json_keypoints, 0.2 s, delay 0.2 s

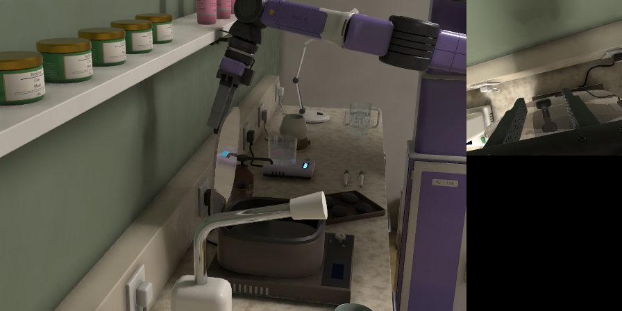R 474 -735 357, 20 -29 -94, -98 -2 -21, 56. Camera 1776 -415 717, -93 -20 -31, -21 98 0
{"arm": {"points": [449.1, -700.2, 469.4, 511.0, -734.1, 365.1, 436.4, -735.3, 349.1]}}

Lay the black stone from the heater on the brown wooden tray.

{"arm": {"points": [438.0, -655.7, 524.1, 501.1, -701.8, 424.8, 423.4, -706.7, 409.4]}}
